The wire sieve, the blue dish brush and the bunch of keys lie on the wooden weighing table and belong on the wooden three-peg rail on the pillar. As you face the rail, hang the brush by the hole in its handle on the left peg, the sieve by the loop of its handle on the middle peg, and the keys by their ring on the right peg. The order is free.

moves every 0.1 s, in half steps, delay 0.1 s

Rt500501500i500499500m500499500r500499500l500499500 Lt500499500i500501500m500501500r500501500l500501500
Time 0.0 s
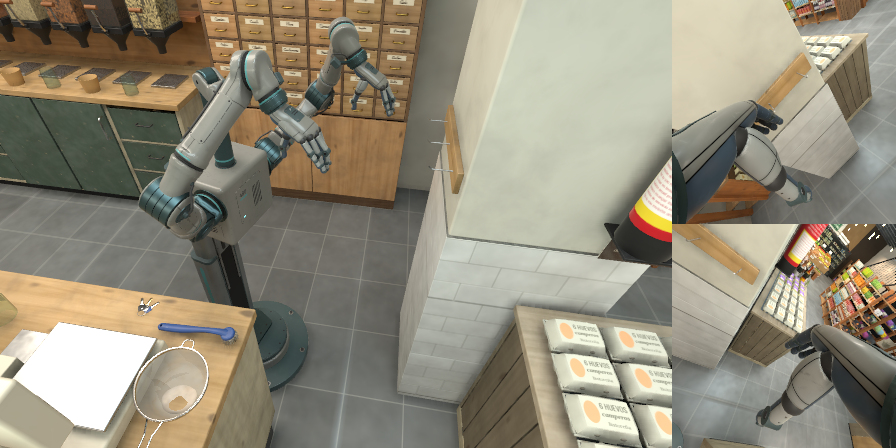C543 R485618436500600501593501464093t515490622i521603619m504605623r487605619l472601598e409629408 L532625516500600500407500536093t515510622i521397619m504395623r487394619l472398598e489642578

R496508493500496500500t500512500i500489503m500488500r500488500l500492504 L503498497502502496500t500488500i500511503m500512500r500512500l500508504
R491520484500490500500i500490503 L505496493502504490500r500512500
R485536470501482502500t500511500m500489500r500490499 L507494486505508485500t500489500m500511500r500511500
R479552457503474503500t500511500i500492502m500489500r500490499l501495502 L507494481507510478500t500488500i500509502m500512500r500510500l500505502
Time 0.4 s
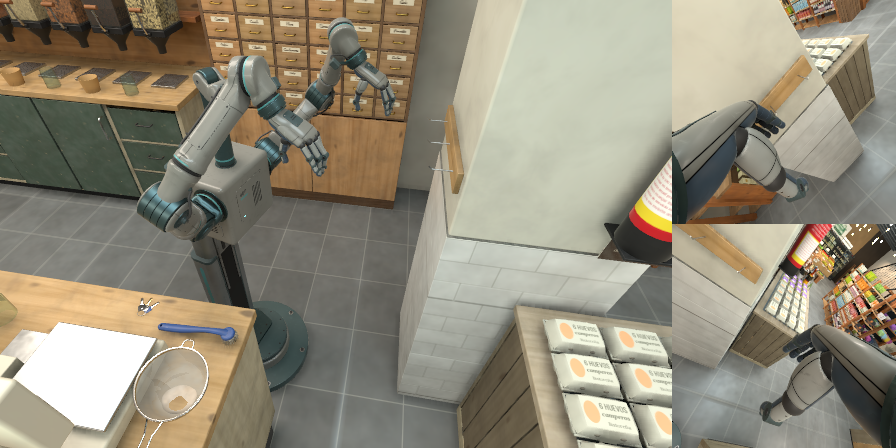C543 R483621434499600500595501469078t515501622i521594622m504594623r488594620l472594602e408631405 L532624515505600501407504538078t515499622i521406622m504406623r488406620l472405602e489642578

R473566450501468504500t500511500i500489501m500488500r500488500l501494502 L512492477509514471500t500489500i500511501m500512500r500511500l500506502
R467574446501464504500t500509500i500488501m500488500r500487500l500494502e471580435 L515490477510516468500t500491500i500510501m500512500r500510500
R463578447503462503500t500506500i500488500m500495500r500494500l500495502 L515492477511516467500t500494500i500509500m500505500r500504500l500504502
R460584447503462503500t500505500i500497500m500495500r500495500l500496502 L513492476511516467500t500495500i500503500m500504500r500504500l500503501
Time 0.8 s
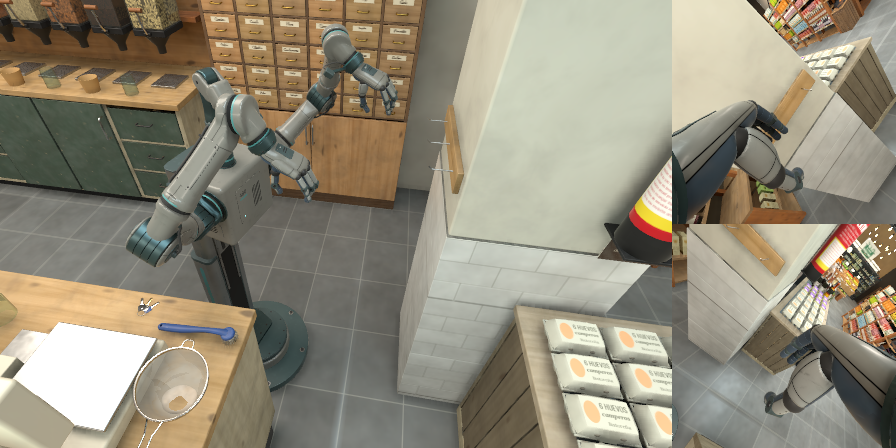C543 R477636424497600501600503494054t515512622i521582623m504581623r488580619l472588604e403645392 L536622510527596508415520548054t515487622i521418623m504420623r488418620l472411604e491643578

R456584451500462503500t500505500i500497500m500496500r500497500l500494502 L510494475511516467500t500496500i500502500r500504500l501505502
R453586454500460503500t500499500i500497500m500498500l500492502 L506496476510518465500t500502500m500503500l501507502
R450588456501460502500t501513497i499487499m500494499 L503500476510518465500t501487497i500510499m500506499
R448586460501462502500t500502500i500499500m500499500 L503500476510516465500t500498500i500501500m500501500
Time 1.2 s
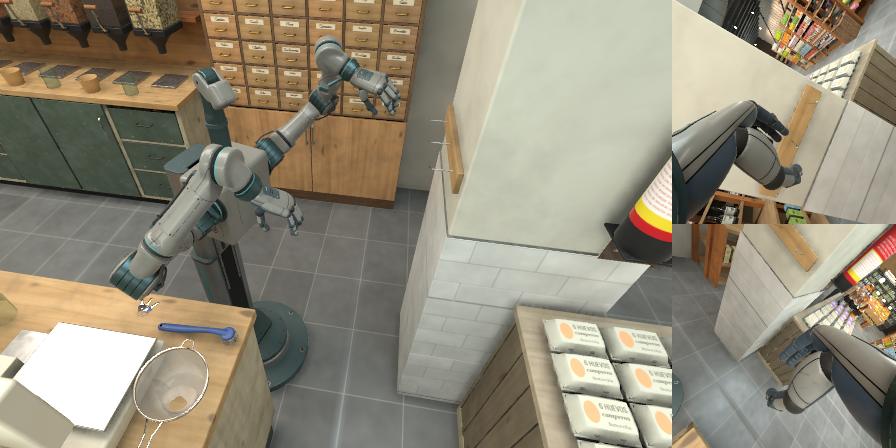C543 R468654413496600501597504523045t515516622i521576623m504577623r488577619l472580607e391663383 L539621505551585511429535561047t515484622i521421623m504423623r488422620l473418606e493646578

R446588462500462503500i500501500m500499500 L502502475510516465500t501481496i499509499m500504499
R443590464498460501500i500505500m500502500 L502502475511518467500t499505501i500496500m500497500
R440588467500460500500 L499504474511518467500i500497500
R437586470500460500500 L496508474511516467500
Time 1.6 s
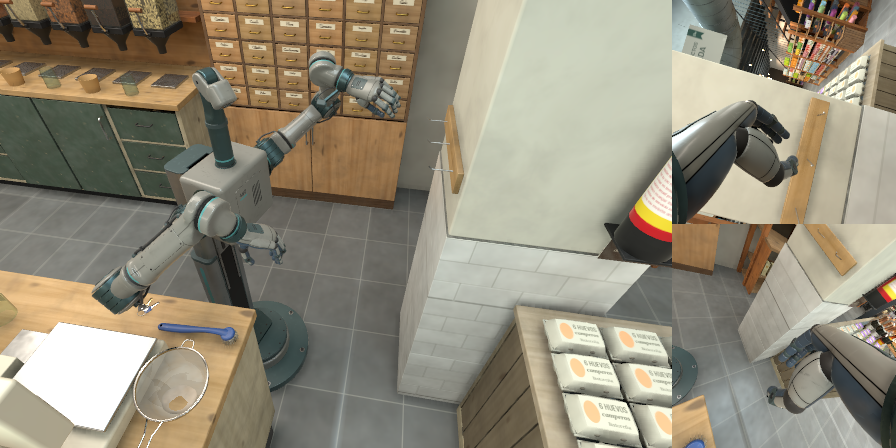C543 R454676404497600500585503553041t515519622i521575623m504576623r488577619l472578607e371681385 L540620499574566510450546573039t515478622i521424623m504424623r488422620l473420607e495652581

R433586473498460501500 L495510473511518467500
R431586475498460501500e436538536 L495510473510518465500
R429582479500460500500e440530541 L494512474510516465500
R425582480500460500500e443534544 L494514474511516467500
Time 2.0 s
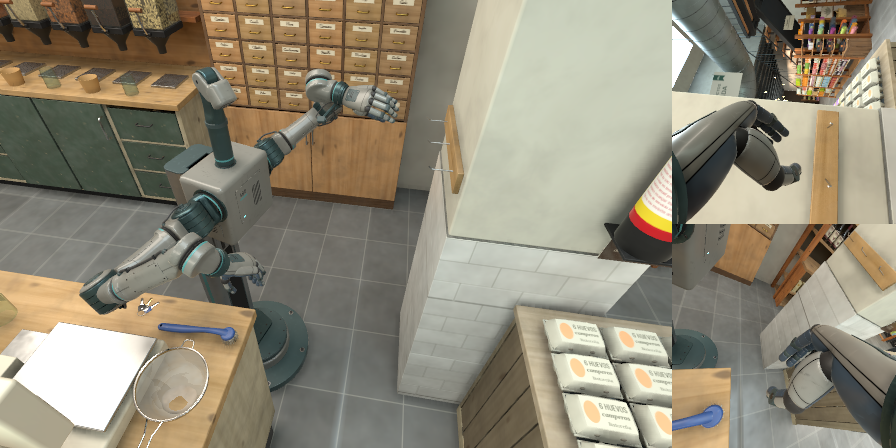C543 R441692399498600499568502573042t515519622i521576623m504576623r488577619l472578607e360689390 L540621493588547505469549582044t515482622i521423623m504423623r488422620l473420607e496656583

R422578483500460500500e453532543 L491514474511518467500
R420576484500460500500e451528547 L489516472511518467500
R419572488500462500500 L489518472511518467500
R417568489500462500500 L488518474511516467500
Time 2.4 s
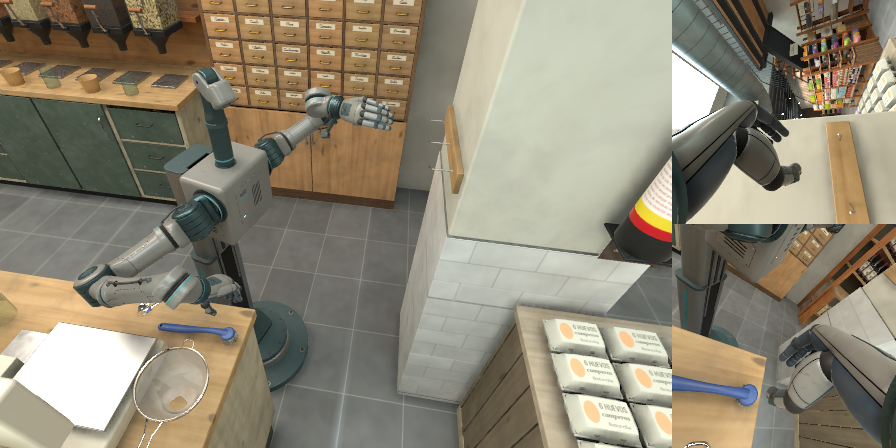C543 R425709395501600499544501590042t515519622i521576623m504576623r488577619l472578607e347696400 L538624487597524496492546588044t515482622i521423623m504423623r488422620l473420607e497662587

R423558493500464500500 L488518474511516467500
R432546495501468502500 L488520474511516467500
R449534496500476503500e477482528 L488522474511516467500
R465524496498484501500e483480523 L485522473514516467500
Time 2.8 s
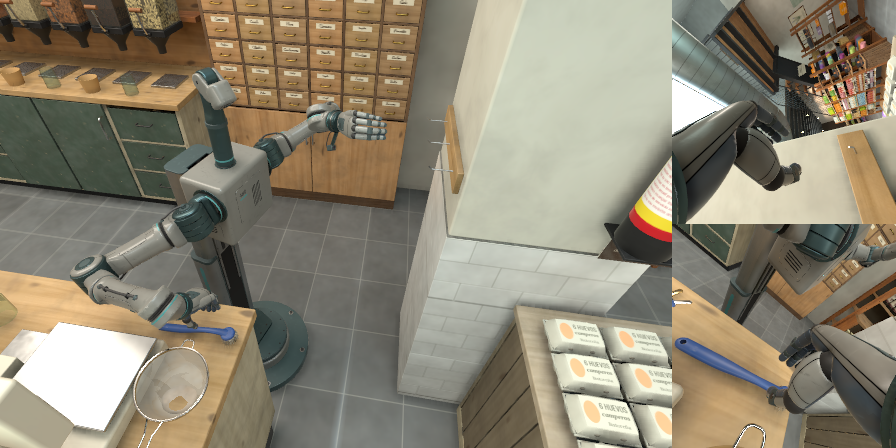C543 R409721394503600500520499598042t515519622i521576623m504576623r488577619l472578607e339698410 L535627481599499486514537592044t515482622i521423623m504423623r488422620l473420607e497668589

R480512498498490501500e489482512 L485524473514516467500
R492504499 L485524473513516466500
L485526473511516467500
L485522473512516468500
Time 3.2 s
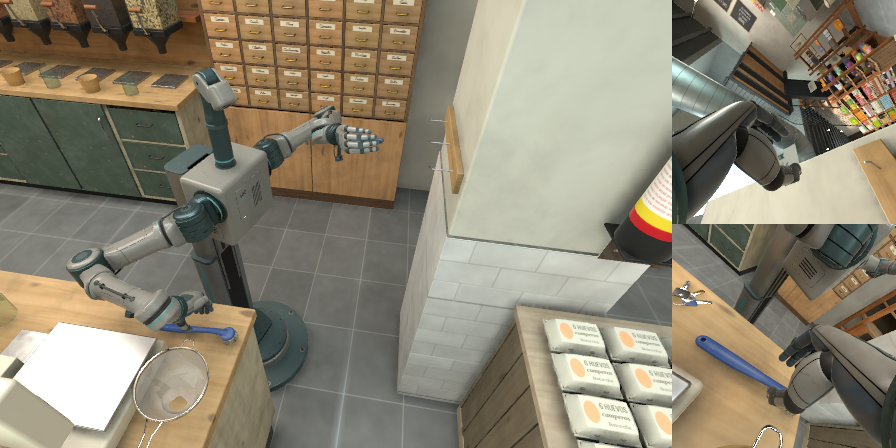C543 R405723393502600499515500599042t515519622i521576623m504576623r488577619l472578607e336695414 L531632474592475471534519592044t515482622i521423623m504423623r488422620l473420607e496674592

L484526475514516467500
L484526475515516466500
L484526475514516467500e507528496
L484526475514516467500e510536497
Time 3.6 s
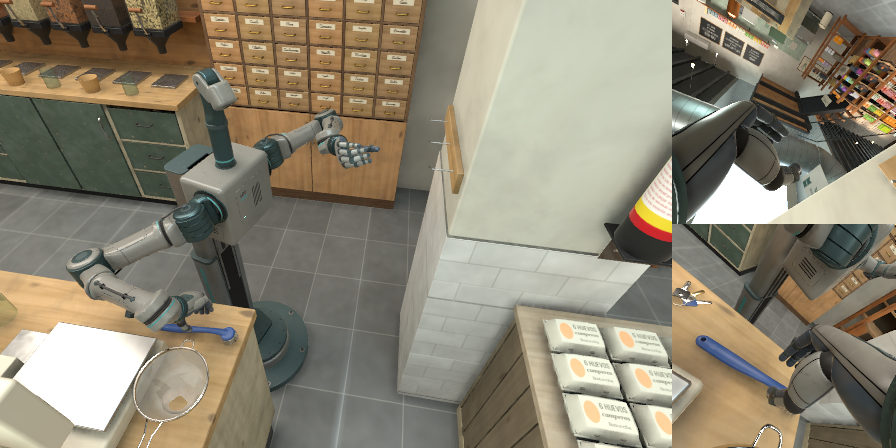C543 R405723393502600499515500599042t515519622i521576623m504576623r488577619l472578607e336695414 L528636468581459459546501589044t515482622i521423623m504423623r488422620l473420607e496677592

L484528475514516467500e509532492
L482526476513516466500e508526491
L482526476513516466500e506518495
L483526477514516467500e503502492
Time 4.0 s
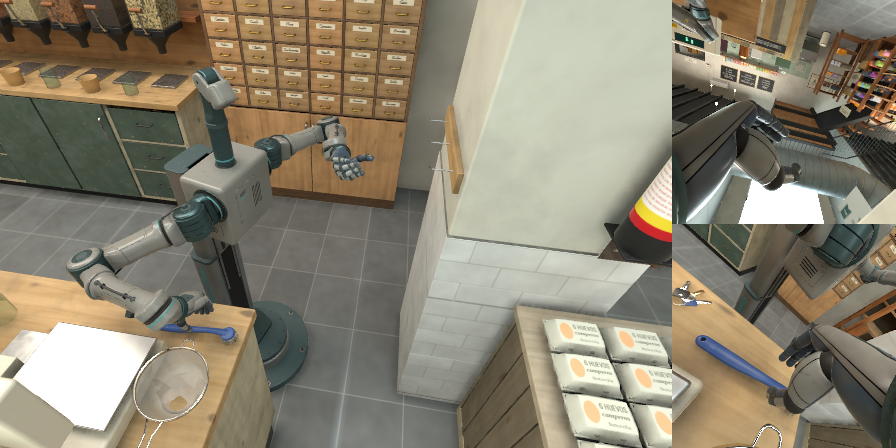C543 R405723393502600499515500599042t515519622i521576623m504576623r488577619l472578607e336695414 L523642461561445444554477581044t515482622i521423623m504423623r488422620l473420607e498684591

L485528476517516467500
L485528476517516467500
L483528477515516469500
L485528479515516469500
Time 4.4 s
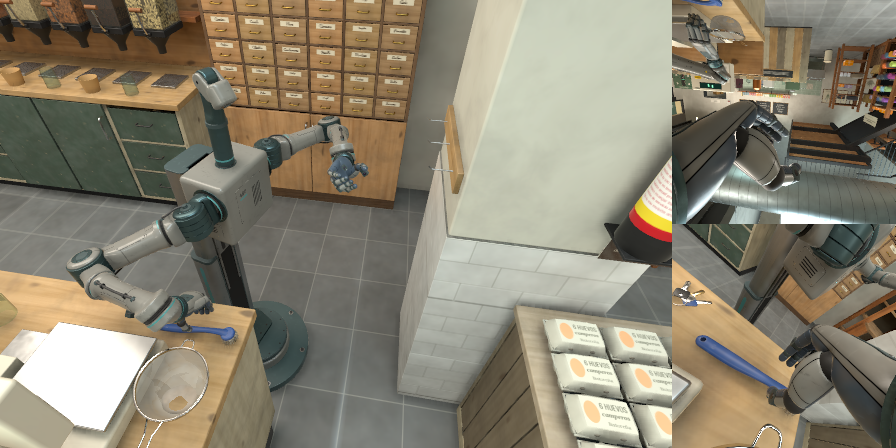C543 R405723393502600499515500599042t515519622i521576623m504576623r488577619l472578607e336695414 L519647456542440432554457572044t515482622i521423623m504423623r488422620l473420607e499683590

L485528479517516467500
L487528479517516467500
L487528479517516467500
L486526480515516469500
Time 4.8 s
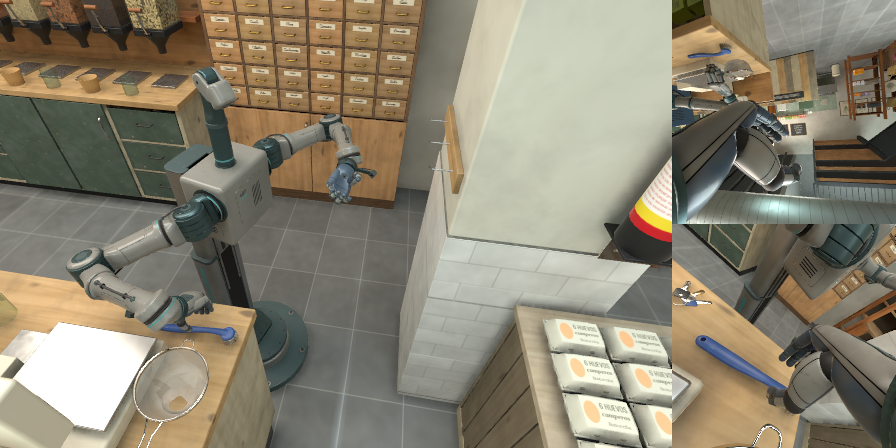C543 R405723393502600499515500599042t515519622i521576623m504576623r488577619l472578607e336695414 L515654451519442421549436559044t515482622i521423623m504423623r488422620l473420607e501679587

L486526480515516469500
L487526479518516469500
L489526481518516469500
L490526482518516469500
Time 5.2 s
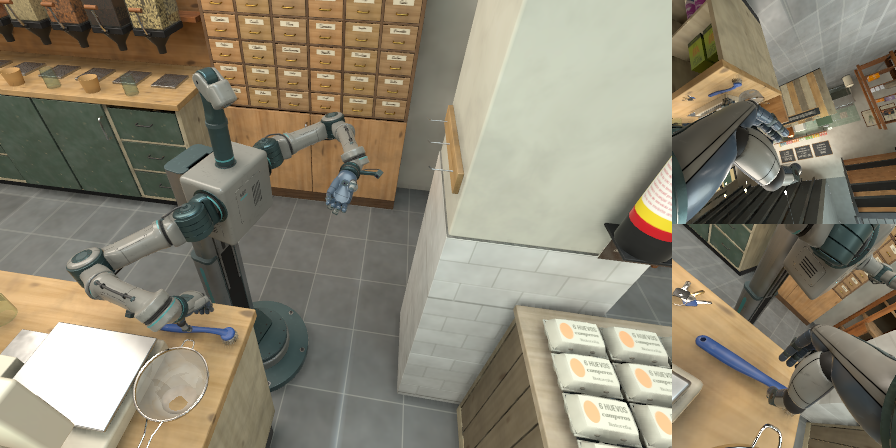C543 R406723393502600499515500599042t515519622i521576623m504576623r488577619l472578607e336695414 L511660447495451413538418544044t515482622i521423623m504423623r488422620l473420607e503675583

L491526484517518470500
L491526484517518470500
L491526484517518470500
L490526482517518467500
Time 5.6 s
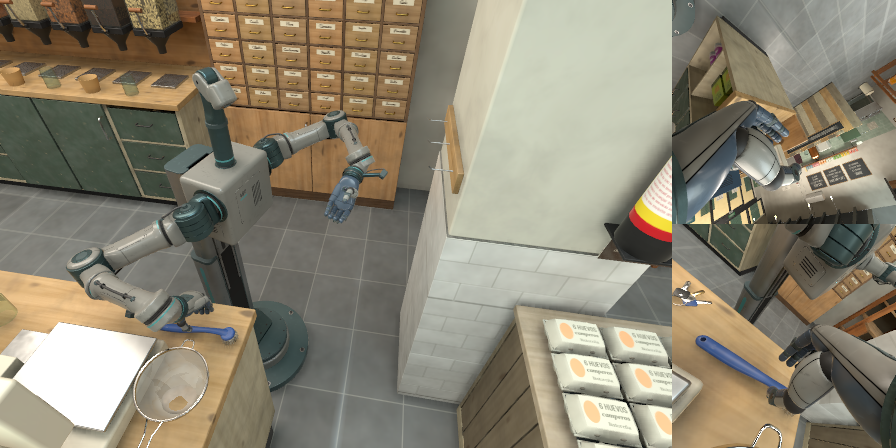C543 R406723393502600499515500599042t515519622i521576623m504576623r488577619l472578607e336695414 L509666443474466410523407529044t515482622i521423623m504423623r488422620l473420607e505671577

L491524484515518469500
L493524485517518470500
L495522485517520470500
L497524487517520470500
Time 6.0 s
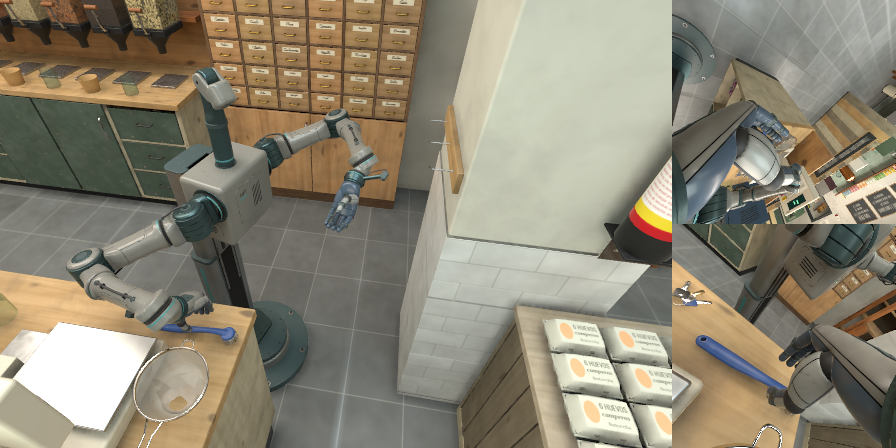C543 R405723393502600499515500599042t515519622i521576623m504576623r488577619l472578607e336695414 L506672440456486412503401515044t515482622i521423623m504423623r488422620l473420607e507666570

L497524487518520472500
L497524487517520470500
L497522487515520471500
L497522487515520471500e502486456
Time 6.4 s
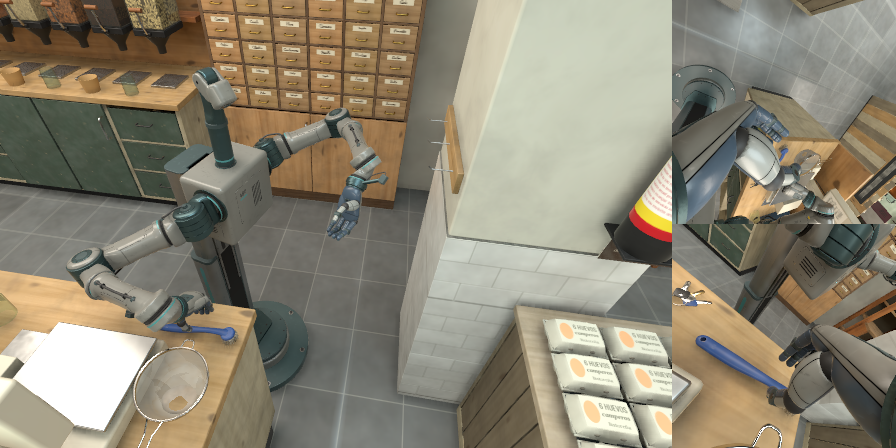C543 R405723393502600499515500599042t515519622i521576623m504576623r488577619l472578607e336694414 L506678437442508419482402503044t515482622i521423623m504423623r488422620l473420607e508661561

L500522487516522473500
L501524489516524473500
L502522490515524471500
L502520490515524471500
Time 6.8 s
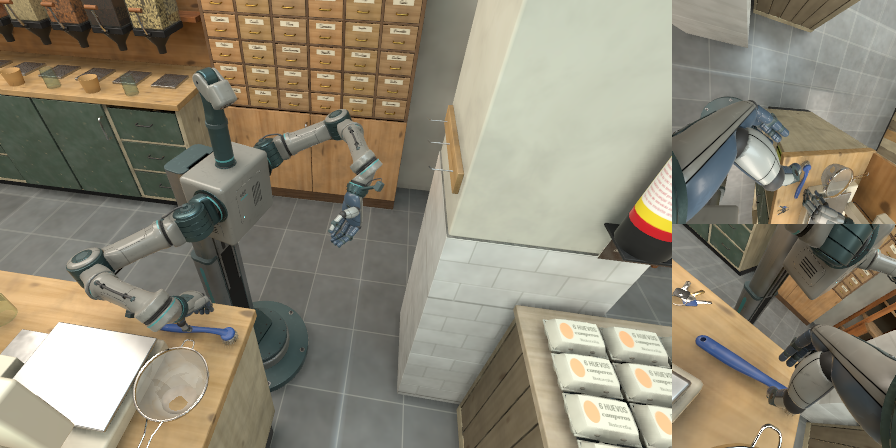C543 R406723393502600499515500599042t515519622i521576623m504576623r488577619l472578607e336695414 L505684435433530433462407496044t515482622i521423623m504423623r488422620l473420607e508658552

L503520492515524474500
L503524492515524474500
L503522492513522476500
L502516493512518480500e495496470
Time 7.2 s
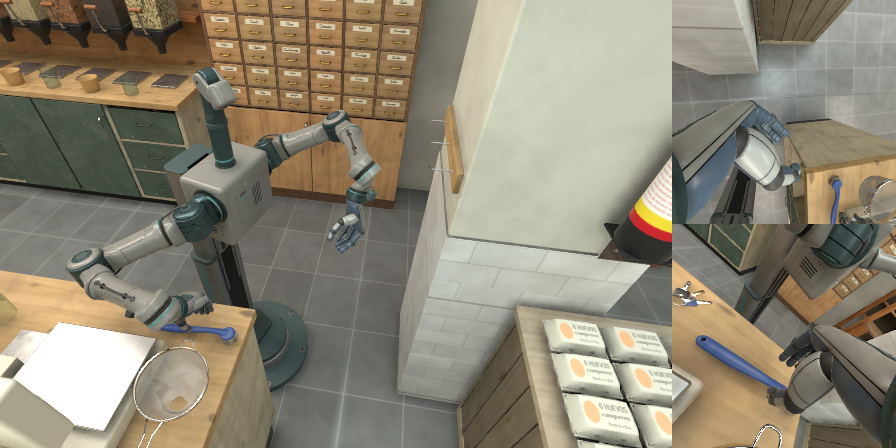C543 R406723393502600499515500599042t515519622i521576623m504576623r488577619l472578607e336695414 L506690434430551450444417494044t515482622i521423623m504423623r488422620l473420607e506655543

L500512494510514484500
L500508497505510488500
L500504497502506493500
R500500500
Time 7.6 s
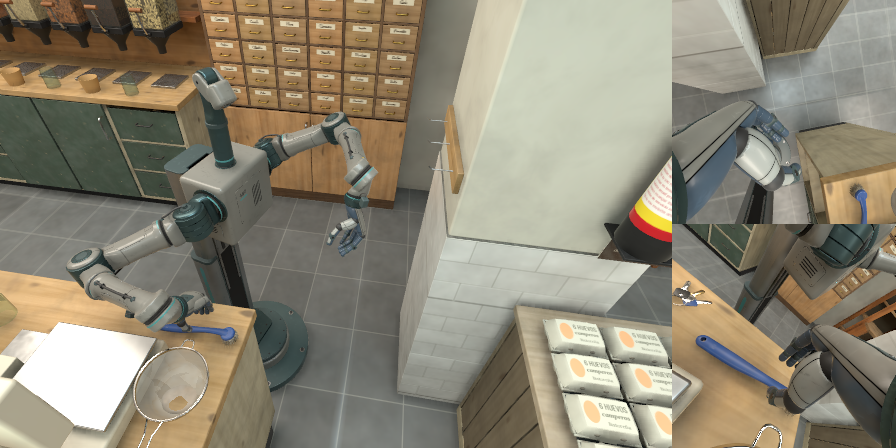C543 R405723393502600499515500599042t515519622i521576623m504576623r488577619l472578607e336695414 L506692433432561460435425496044t515482622i521423623m504423623r488422620l473420607e505654537

hold
hold
R505520503
R508538506503502500500
R508546506
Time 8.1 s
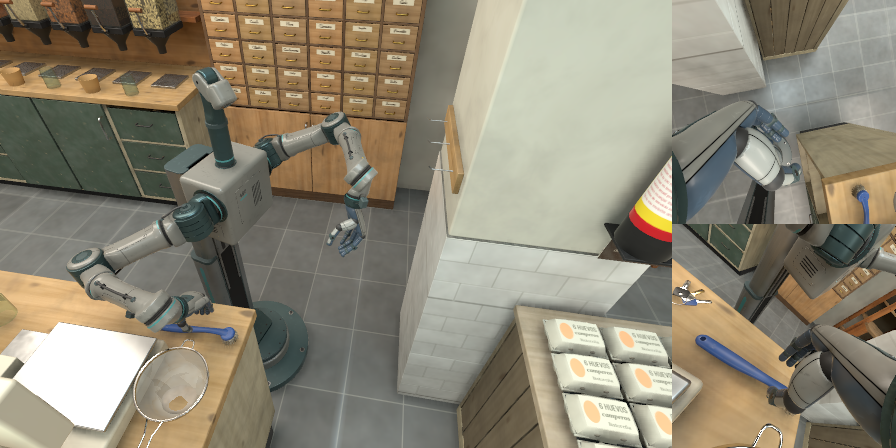C543 R406726394502600500515500599042t515519622i521576623m504576623r488577619l472578607e337697414 L506692433432562460435425496044t515482622i521423623m504423623r488422620l473420607e505654537

R508544506500502500500
R504538505
R501532504
R501528502
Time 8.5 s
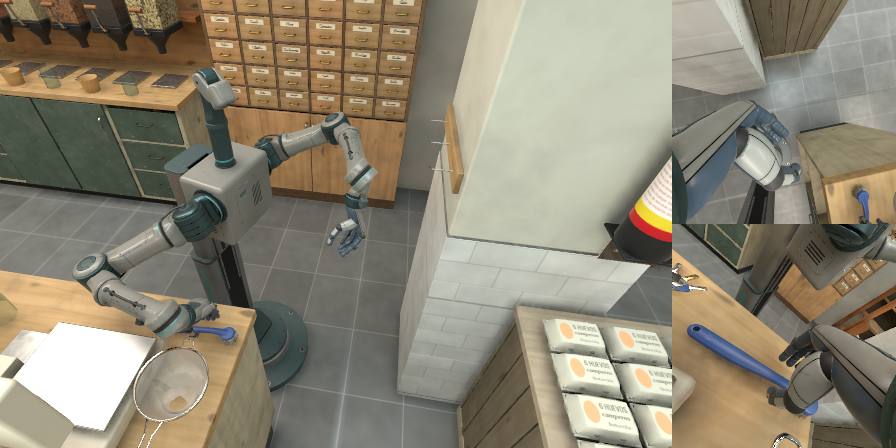C543 R407734395502600500516499599042t515519622i521576623m504576623r488577619l472578607e337701415 L506692433432562460435425495044t515482622i521423623m504423623r488422620l473420607e505654537

R500524500
R499516498
hold
hold
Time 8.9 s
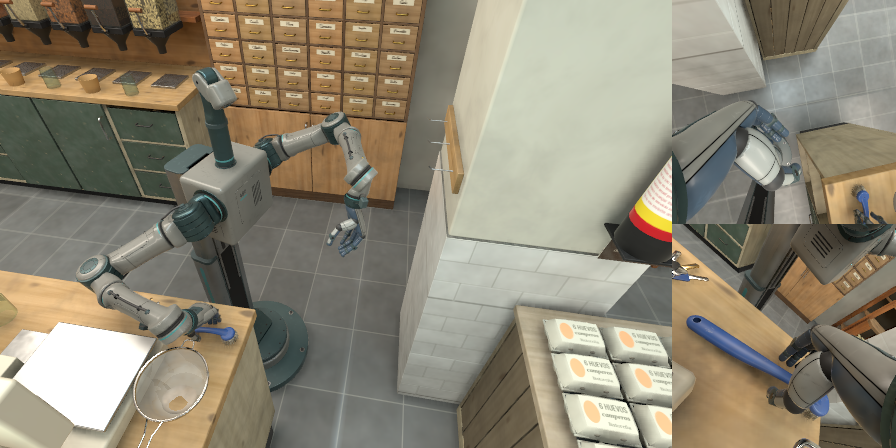C543 R408739395502600500516499599042t515519622i521576623m504576623r488577619l472578607e337704416 L506692433432561460435425495044t515482622i521423623m504423623r488422620l473420607e505654537

Rt500506499i500496500m500495500r500495500l500495501
hold
Rt500506500i500496500m500495500r500495500l500494500
Rt500504500i500496500m500495500r500495500l500496500
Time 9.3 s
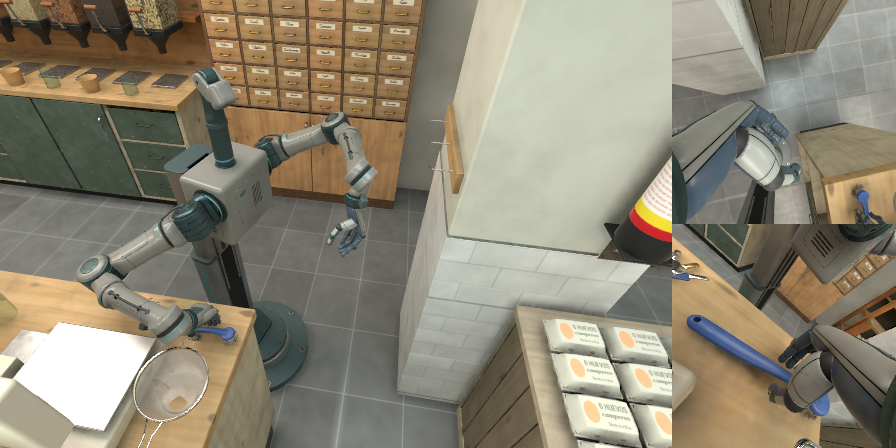C543 R408739395502600500516500599033t515524622i521572623m504572623r488573619l472574608e337705416 L506692433432561460435425496044t515482622i521423623m504423623r488422620l473420607e505654537

Rt500503500i500496500m500495500r500495500l500496500
Rt500504500i500496500m500495500r500495500l500493500
Rt500504500i500496500m500495500r500495500
Rt500504500i500496500m500495500r500495500l500495500
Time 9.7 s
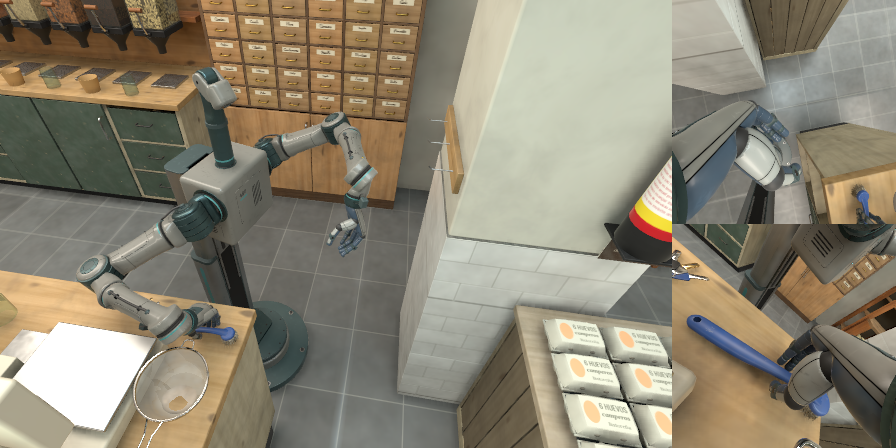C543 R408739395502600500516500599023t515528622i521567623m504566623r488566619l472567608e337705416 L506692433432561460435425496044t515482622i521423623m504423623r488422620l473420607e505654537

Rt500504500i500496500m500495500r500495500l500495500
Rt500504500i500495499m500495500r500495500l500496500
Rt500504500i500495499m500495500r500495500l500495500
Rt500504500m500495500r500495500l500495500
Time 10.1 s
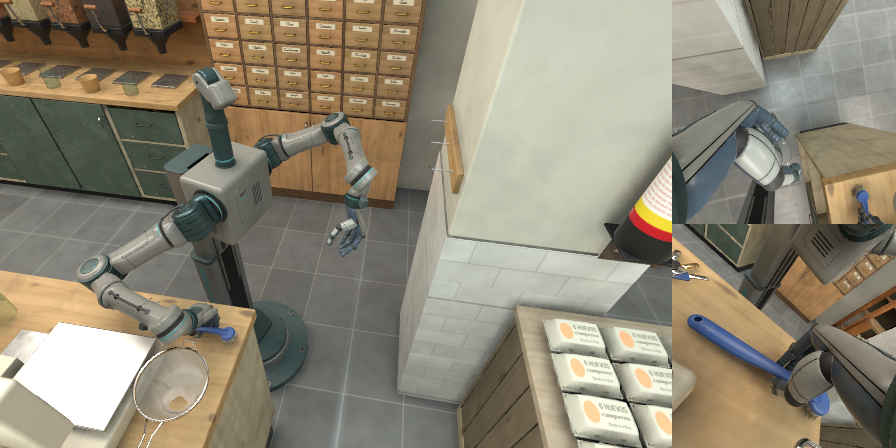C543 R408739395502600500516500599013t515532622i521562622m504560623r488560619l472561608e337705416 L506692433432561460435425496044t515482622i521423623m504423623r488422620l473420607e505654537

Rt500499500i500503501m500495500r500495500l501495499
Rt500503499i500502501m500500499r500498500l501500500
Rt500509497i500499500m500500499l501501500
Rt501514496i500495499m500499499l500502500
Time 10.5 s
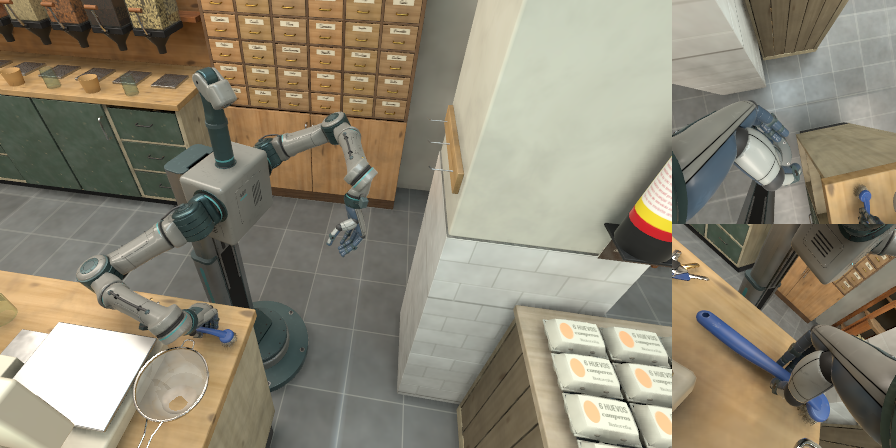C543 R408739395502600500516500599013t515532622i521563623m504557623r488556620l473557607e337705416 L506692433432561460435425496044t515482622i521423623m504423623r488422620l473420607e505654537

Rt500511497m500497499
Ri500494499m500495499r500497499l500501500
Rm500495498l500502500
Ri500493499l500502500
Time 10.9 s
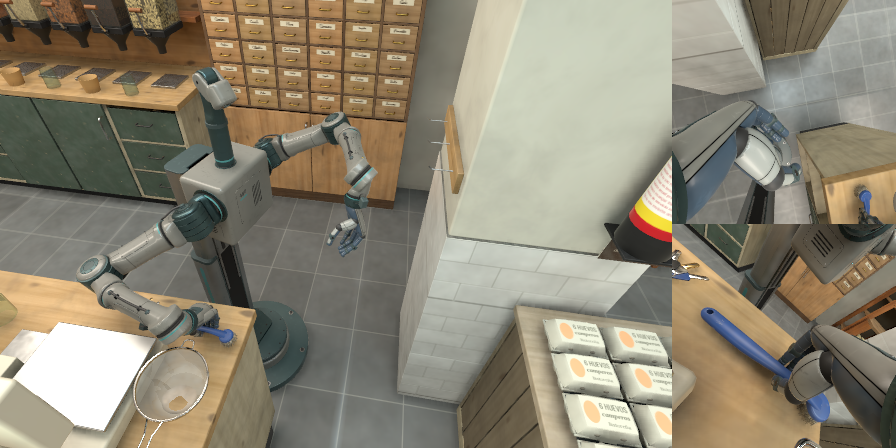C543 R408739395502600500516500599009t516535622i521563623m504557623r487556619l473559607e337705416 L506692433432561460435425496044t515482622i521423623m504423623r488422620l473420607e505654537

Ri500494499
R500496500t500510496i500495499m501498499l500502500
R500484500
R500470500
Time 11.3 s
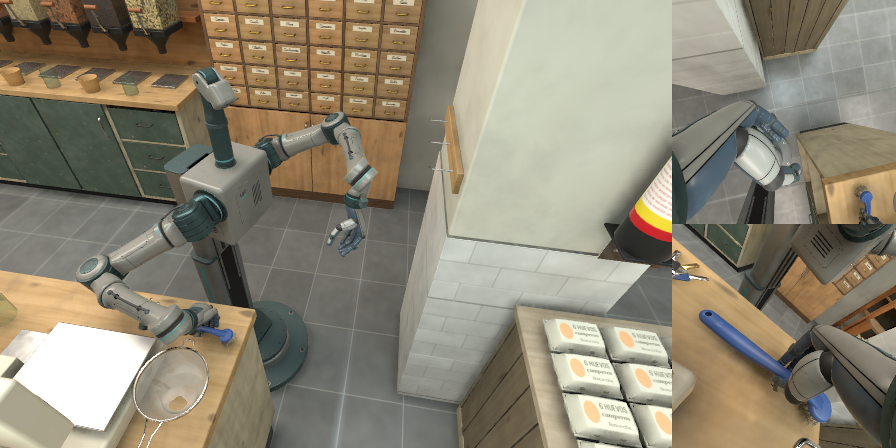C543 R408739395502600500516500599008t515535622i521561623m504556622r487555619l473561607e337704416 L506692433432561460435425496044t515482622i521423623m504423623r488422620l473420607e505654537

R501458502l500502500
R501452502
R501458502
R500470500m500497499l500502500
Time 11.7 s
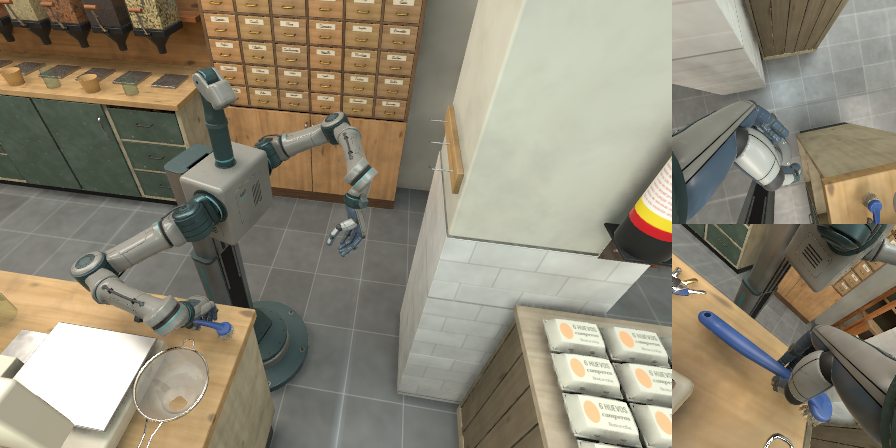C543 R408730395502600500516500599008t515535622i521561623m505556622r487555619l473563607e337699414 L506692433432561460435425496044t515482622i521423623m504423623r488422620l473420607e505654537

R500484500
hold
hold
Ri500495499l500501500
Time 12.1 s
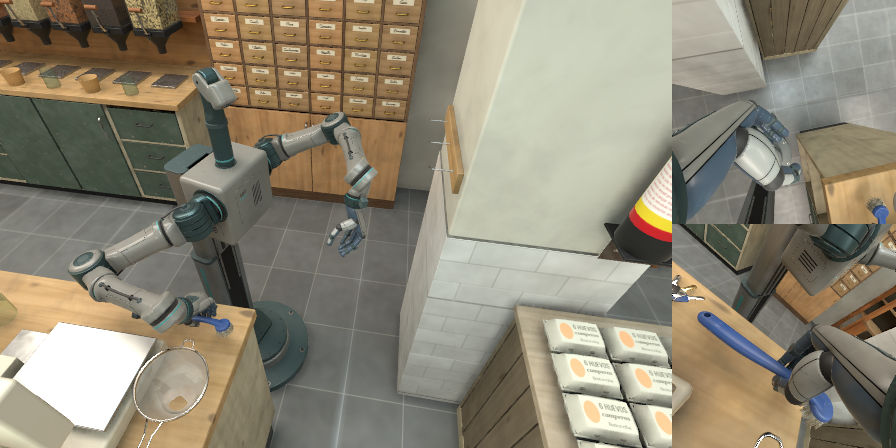C543 R408727395502600500516499599006t515536621i521561622m504555622r487555619l473565607e337697414 L506692433432561460435425496044t515482622i521423623m504423623r488422620l473420607e505654537

R502500499
R511498504499494498500
R522494507496488498500
R536488514493480498500
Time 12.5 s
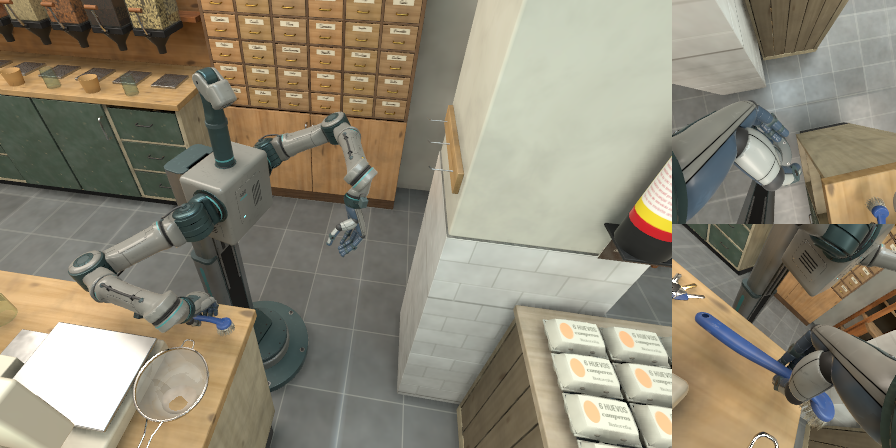C543 R409726396502600500513500599005t515537621i521560622m504555622r487554619l473566607e337697413 L506692433432562460435425496044t515482622i521423623m504423623r488422620l473420607e505654537

R547486518492474497500
R555484521492470497500
R558484524489466496500
R558484524488464495500
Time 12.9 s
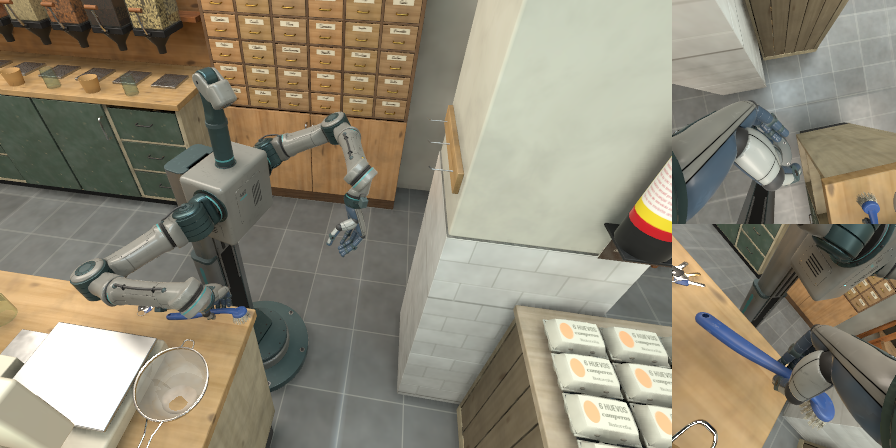C543 R419723400505600494493506600005t515537621i521560622m504555622r487554619l473566607e343695404 L506692433432562460435425495044t515482622i521423623m504423623r488422620l473420607e505654537

R556484526488464495500
R553484525486466496500t502508498i499495499m500497499l500501500
R552484527486466496500
R549486527486466493500
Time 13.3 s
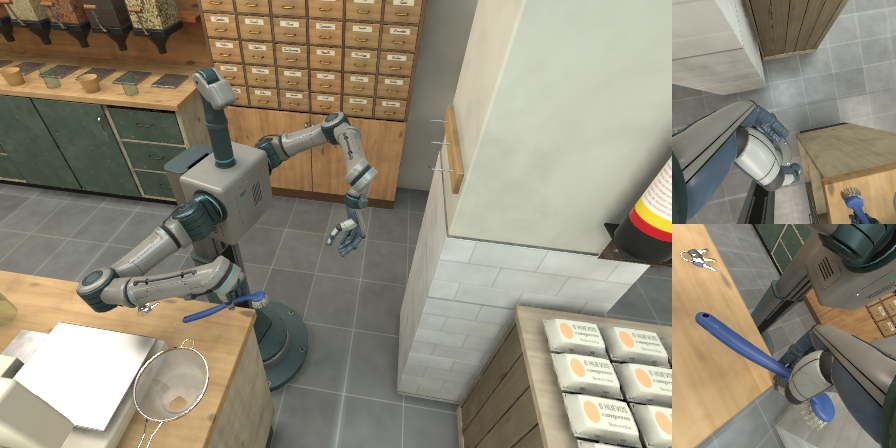C543 R431720405511598486468517593005t515537621i521560622m504554622r487554619l473566607e355691393 L506692433432562460434425495044t515482622i521423623m504423623r488422620l473420607e505653537

R548486525486466493500
R546488526486466496500
R546488526486466496500
R545488528486464493500
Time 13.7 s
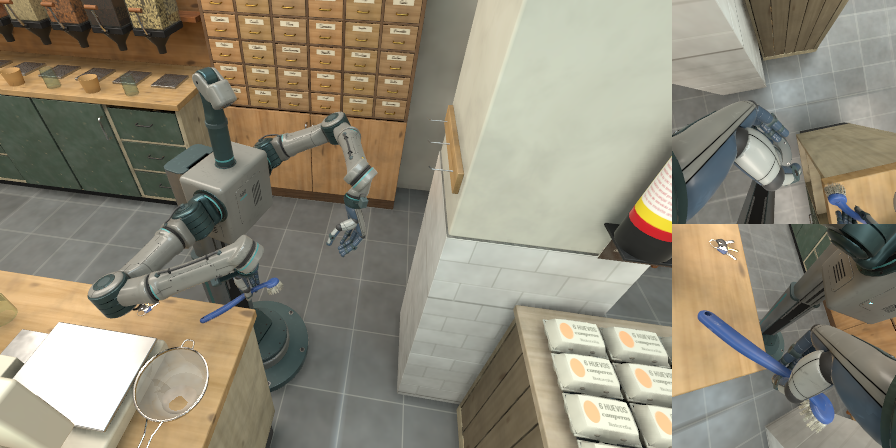C543 R442717411518596479446528580004t516538621i520560622m504554622r487554619l472567607e368686385 L506692433432562460434425495044t515482622i521423623m504423623r488422620l473420607e505653537

R545488528485464495500
R542488527485466495500
R542488527485466495500
R542488527485466495500
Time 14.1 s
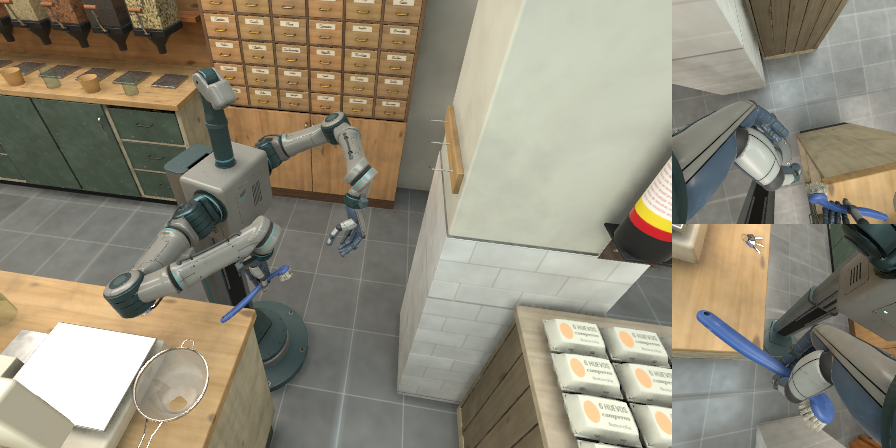C543 R452714417530592474427539556004t516538621i520560622m504554622r487554619l473567607e385678381 L506692433432562460435425495044t515482622i521423623m504423623r488422620l473420607e505653537

R540490529485466495500
R540490529485466495500
R539490530486466496500
R539490530485466495500t500508498i500495499m500498500
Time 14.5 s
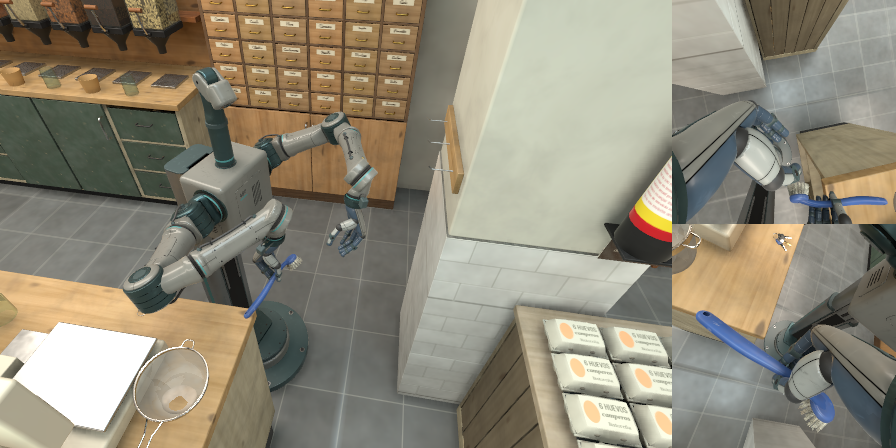C543 R461712423540588472418547531004t516538621i520560622m504554622r487554619l473567607e399671381 L506692433432562460435425495044t515482622i521423623m504423623r488422620l473420607e505653537

R539490530485466495500
R539492530485466495500
R539492533485466495500
R539490533485466495500t501509497i500494499m500497499
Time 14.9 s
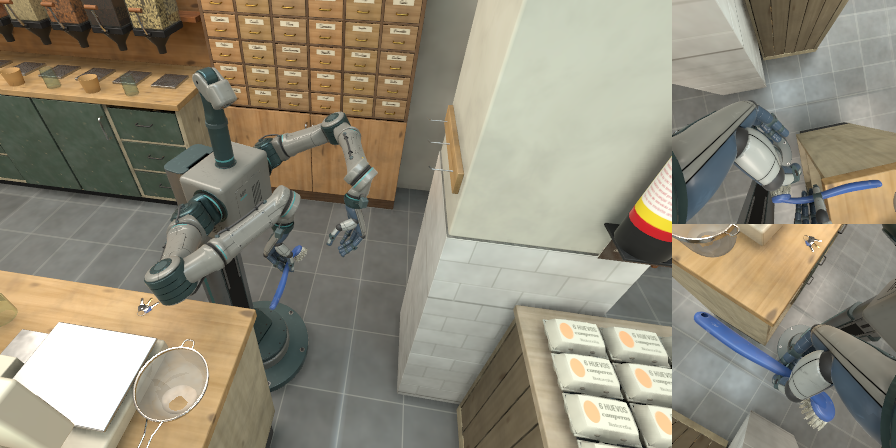C543 R469711429549583474415552507003t515538622i521559622m504553623r487554619l472567607e409668383 L506692433432562460435425495044t515482622i521423623m504423623r488422620l473420607e505653537

R539490533485466495500e556494516
R537492534485466495500
R538492536485466495500
R538492536486466493500
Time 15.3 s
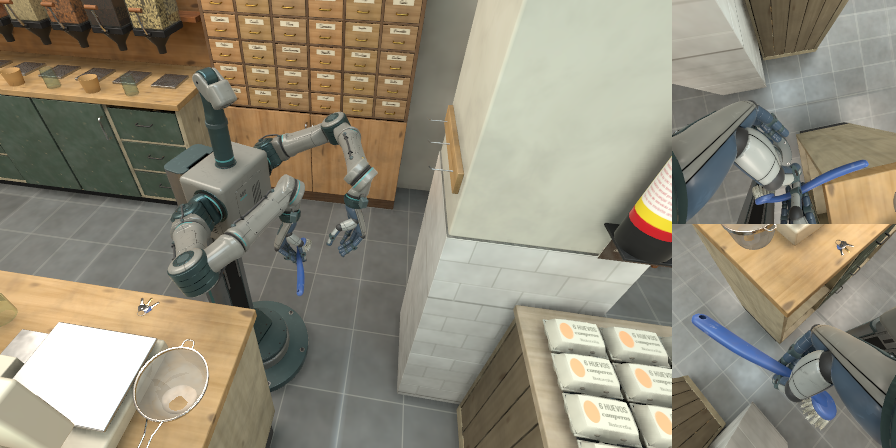C543 R478709437558579478419554479002t515538622i521559622m504553623r487554619l472567607e421665387 L506692433432562460435425495044t515482622i521423623m504423623r488422620l473420607e505654537

R538492536486466493500
R532494531488470495500
R528494526490476495500
R520496517493484495500e517490514
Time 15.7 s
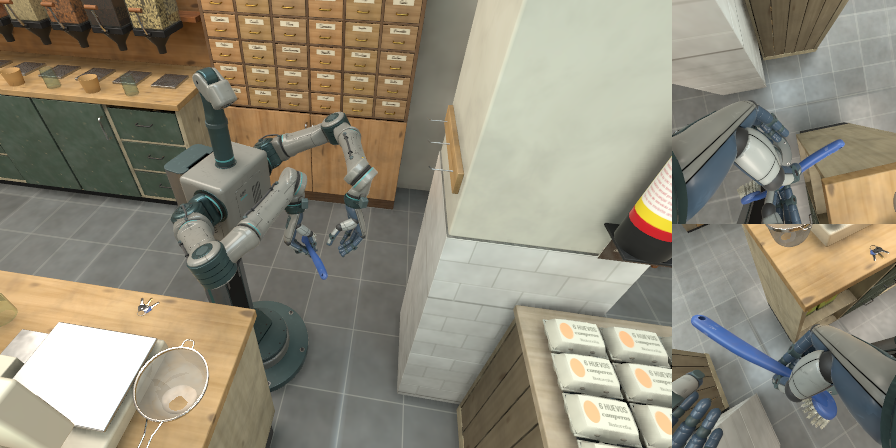C543 R486707445566574486429554454002t515538622i521559622m504553623r487554619l472567607e432664392 L507692433432561460435425495044t515482622i521423623m504423623r488422620l473420607e505654537

R513496512495488497500
hold
hold
hold
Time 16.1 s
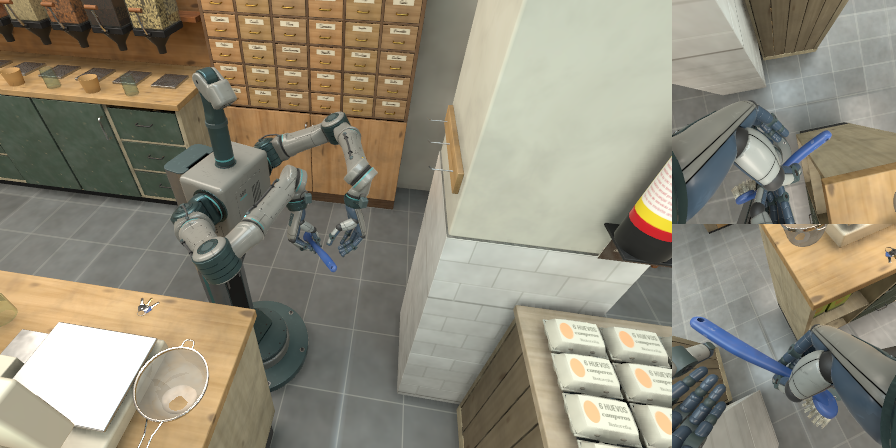C543 R488707446568573487433554449002t515538622i521559622m504553623r487554619l472567607e434663394 L506692433432561460435425496044t515482622i521423623m504423623r488422620l473420607e505653537

L495504497502496496500t500499500r500502500l500503501
R500500500 L489508493502492490500t501494499i500503500m500501500
L484510490504490486500t500498500i500502500m500502500
L481514490504490486500t500496499i500502500m500501500
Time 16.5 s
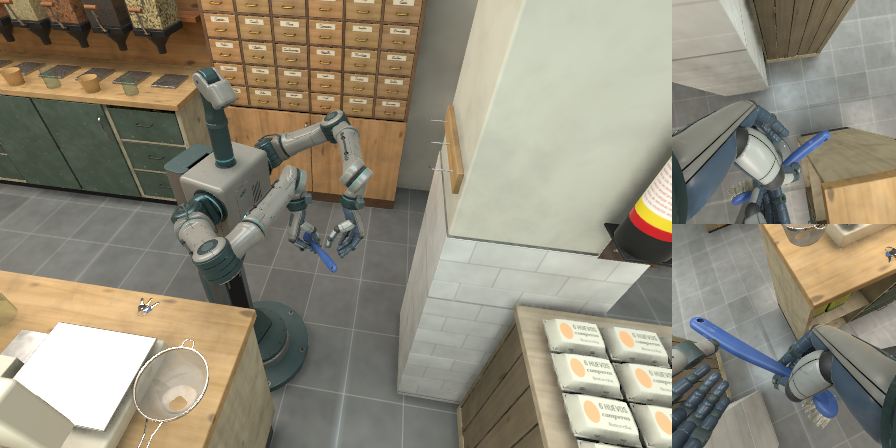C543 R488707446568573488433554449002t515538622i521559622m504553623r487554619l472567607e433663393 L505694432436565459431428492040t515479622i521424623m504423623r488424620l473423607e505652537

L480516488504490486500t500501500m500501500
L481518487504492489500
L484518487503494492500
L485520489500496494500e498500489
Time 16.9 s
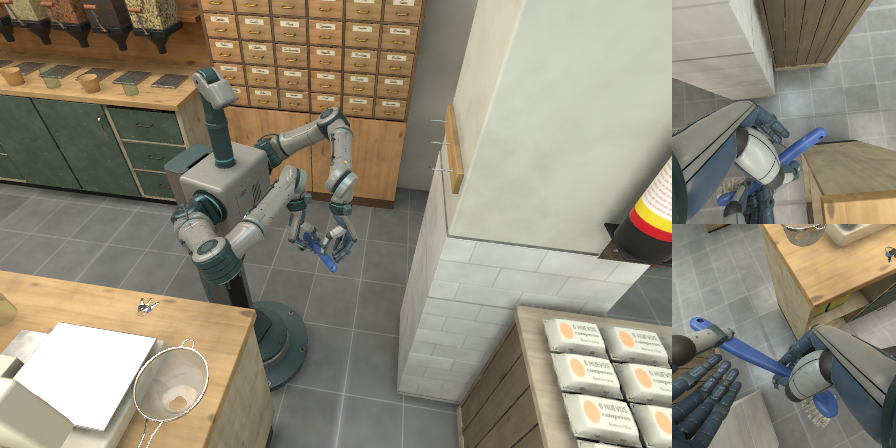C543 R488707446568573488433554449002t515538622i521559622m504553623r487554619l472567607e433663393 L501697429445572457426434486039t515479622i521425623m504424623r488424620l473423607e502648534

L487518490e501506492
L487514490e499504490
L493510495e499502493
Le500500497
